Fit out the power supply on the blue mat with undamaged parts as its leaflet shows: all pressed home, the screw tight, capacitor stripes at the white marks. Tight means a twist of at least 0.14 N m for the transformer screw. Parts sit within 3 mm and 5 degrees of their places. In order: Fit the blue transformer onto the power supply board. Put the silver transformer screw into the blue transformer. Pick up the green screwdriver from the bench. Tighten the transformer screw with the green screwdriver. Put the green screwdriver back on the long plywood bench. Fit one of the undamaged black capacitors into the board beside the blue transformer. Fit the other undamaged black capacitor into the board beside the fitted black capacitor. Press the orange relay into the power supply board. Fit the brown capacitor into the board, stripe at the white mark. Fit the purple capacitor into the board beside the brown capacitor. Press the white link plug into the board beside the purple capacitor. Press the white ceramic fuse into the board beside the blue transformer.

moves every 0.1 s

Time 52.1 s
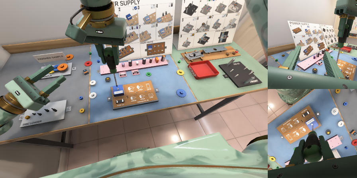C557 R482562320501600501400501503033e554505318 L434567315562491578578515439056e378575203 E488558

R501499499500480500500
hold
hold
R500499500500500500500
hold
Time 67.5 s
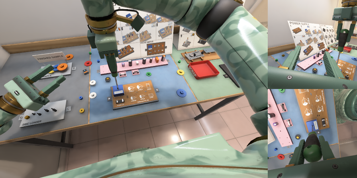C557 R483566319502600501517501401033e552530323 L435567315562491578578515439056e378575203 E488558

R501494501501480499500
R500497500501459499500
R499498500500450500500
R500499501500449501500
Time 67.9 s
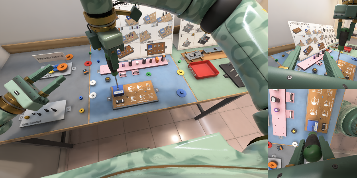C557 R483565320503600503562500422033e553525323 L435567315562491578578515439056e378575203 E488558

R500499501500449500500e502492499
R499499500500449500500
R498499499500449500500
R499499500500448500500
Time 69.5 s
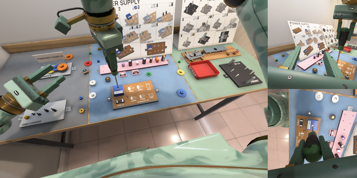C557 R482565319500600501438499579033e555510320 L435567315562491578578515439056e377575203 E488558

R501499498500448500500
R501499499500448500500
R501499499500448500500
R501499499500452500500
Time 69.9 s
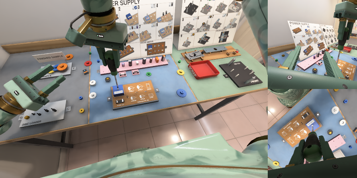C557 R482565319501600500401501512033e555507319 L435567315562491578578515439056e377575203 E488558

R501500499500470500500
hold
R500499500
hold
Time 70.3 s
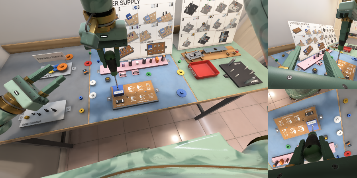C557 R483565319501600500401501485033e555506318 L435567315562491578578515439056e377575203 E488558

hold
R500500500499499500500
R500500501
R500504501499500500500
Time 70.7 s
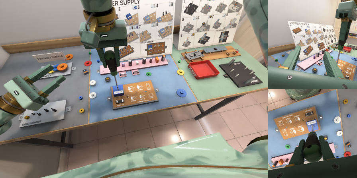C557 R482565319501600499401501484033e555506318 L435567315562491578578515439056e377575203 E488558

R500507500499504500500
R500505500500522500500
R500502500500541500500
R500502500500550500500e503509503
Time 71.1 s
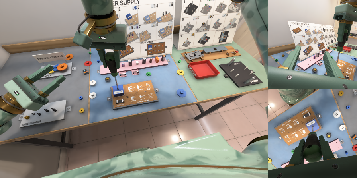C557 R482566319500600498401501517033e555508319 L435567315562491578578515439056e377575204 E488558

R500502501500552500500
R501502501500553500500
R501502501500553500500
R501502501501552500500
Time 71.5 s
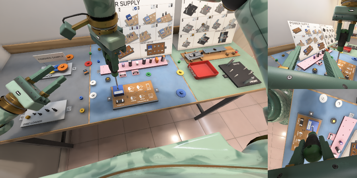C557 R482567320498600499442499582033e556512321 L434568315562491578578515439056e378576204 E488558

R501502500501552500500e500510503
R501502501501552500500
R501502501500552500500
R501502501500553500500
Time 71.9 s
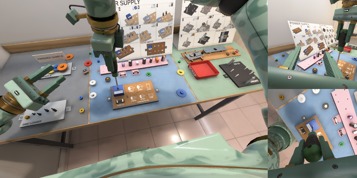C557 R482567320497600502516498599033e556515321 L435567315562491578578515439056e378575203 E488558

R501502501501553499500
R501502501501552499500
R501502501501552499500
R502502501501552500500e496511502
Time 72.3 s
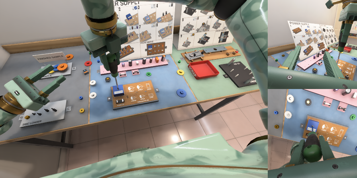C557 R482567320500600504581498558033e555517322 L435567315562491578578515439056e378575204 E488558

R502502501501552500500
R502502501501552499500
R502502501501553499500
R502502500501553499500
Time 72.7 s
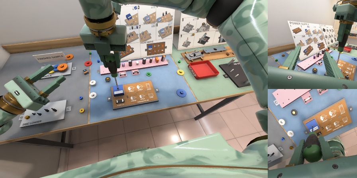C557 R482567320502600505599499484033e554521323 L435567315562491578578515439056e378575204 E488558

R502502500501552499500
R502502501500552499500e495514501
R502502501500553499500
R501502500501553499500
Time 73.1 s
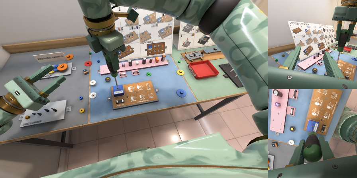C557 R483567320504600503558500419033e552527323 L434567315562491578578515439056e378575204 E488558

R501502500501549499500
R501498500501530500500
R501494500501507500500e501492500
R501493500501481500500
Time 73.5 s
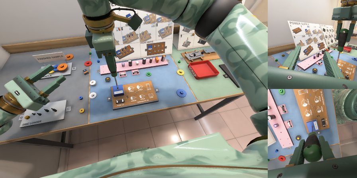C557 R483566320505600502518501402033e551527323 L434567315562491578578515439056e377575203 E488558

R500496500500459500500
R500499500500450500500
R500499500500449500500
R500499500500449500500
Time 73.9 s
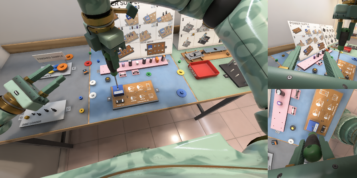C557 R483565320504600504576500435033e552521322 L435567315562491578578515439056e377575203 E488558

R499499499500449500500
R499499499500449500500
R500499500500448500500
R500499500500448500500
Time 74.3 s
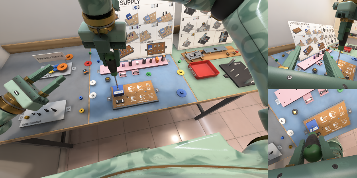C557 R482565320502600506600498508033e554517322 L435567315562491578578515439056e377575203 E488558

R500499499500449500500
R500499499500449500500
R499499499500448500500
R500499499500448500500
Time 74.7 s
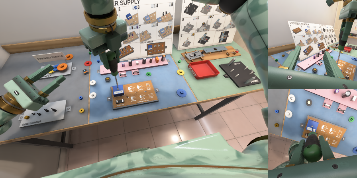C557 R482565320499600505565497576033e556513321 L435567315562491578578515439056e377575203 E488558

R500499499500449500500e503496499
R500499499500449500500
R500500499500448500500
R500499499500448500500
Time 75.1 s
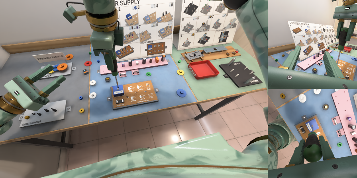C557 R482565320497600502492498600033e556511320 L435567315562491578578515439056e378575203 E488558

R500499499500448500500
R500499499500449499500
R500499499500449499500
R501499499500448500500
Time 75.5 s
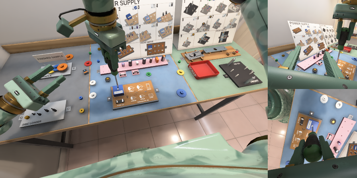C557 R482565319499600499424500565033e556508319 L435567315562491578578515439056e378575203 E488558

R501499499500448500500
R501500500500449500500
R500500500500452500500
R500499499500470500500
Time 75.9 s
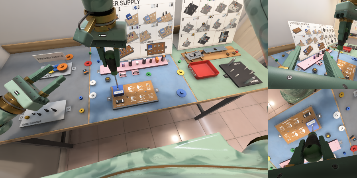C557 R482565320501600498400501495033e555506318 L435567315562491578578515439056e378575203 E488558

hold
R501499499500498500500
hold
R500499500
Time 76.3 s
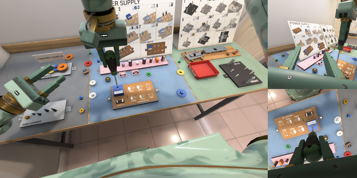C557 R482565319501600498401501485033e554505318 L435567315562491578578515439056e378575203 E488558

hold
R500500498
R501502497
R501505498
R500507499500504500500
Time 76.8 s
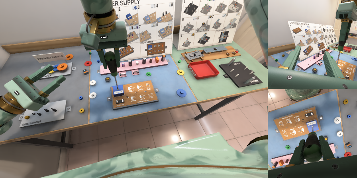C557 R483566319501600498401501485033e554506319 L435567315562491578578515439056e378575203 E488558

R499505500500523500500
R499503500500543500500e502509503
R499503501500552500500
R499503501500554500500
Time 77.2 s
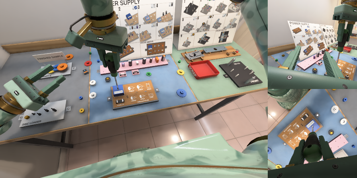C557 R482566319500600499407500538033e555508319 L435567315562491578578515439056e377575203 E488558

R500503501500555500500
R500503501500555500500
R500503502500555500500e501510503
R500503502500555500500
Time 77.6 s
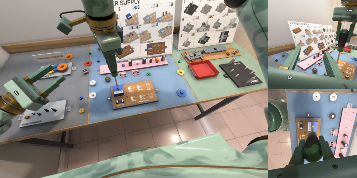C557 R482567319498600501465499594033e555511320 L435567315562491578578515439056e377575203 E488558

R501503502500555500500
R501503502500555500500
R502503502500555500500
R502503501501555500500e499512503
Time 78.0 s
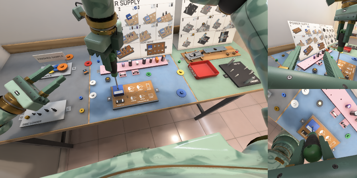C557 R482567320498600503545498589033e556514321 L434567315562491578578515439056e378575204 E488558

R502503501501555500500
R502503502500555499500
R503503502500555499500
R503503500501555499500
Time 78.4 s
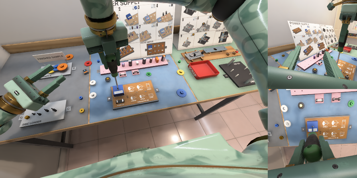C557 R482567320500600505596498528033e555518322 L435567315562491578578515439056e378575203 E488558

R503503500501555499500
R503503500500553499500
R503503500500546499500
R502503500500538499500
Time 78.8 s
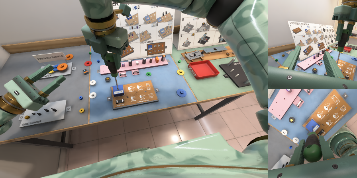C557 R483567320502600504589500454033e554521323 L435567315562491578578515439056e378575203 E488558

R502503500500534499500e496511501
R502503500500534499500
R502503499500534499500
R502503499500533499500
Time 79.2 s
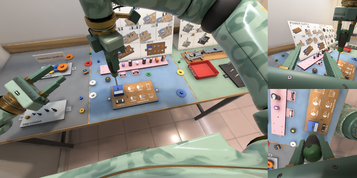C557 R483567320504600503554500416033e552525323 L434567315562491578578515439056e378575204 E488558

R501503499500533499500
R501502500500531499500
R501498500500520499500
R501494500500504499500
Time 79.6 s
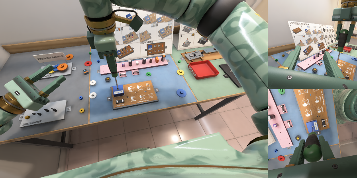C557 R483567320504600501516500401033e552528323 L435567315562491578578515439056e378575203 E488558

R501494500501480499500
R500497500501459500500
R499499501500450500500
R499499501500449500500
